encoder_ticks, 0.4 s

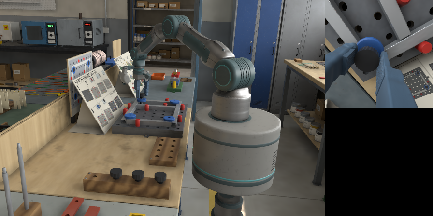R joints 29 62 61 0 58 1, 656 -349 100, -1 0 -100, 50 86 0, 38. Torso joints 254. Base. Camera -217 1200 598, 40 -86 -31, -90 -43 2
2380,2748,2739,2049,2706,2059,38,254,0,0,2048

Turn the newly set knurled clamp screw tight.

2389,2777,2678,2049,2733,2708,28,254,0,0,2048
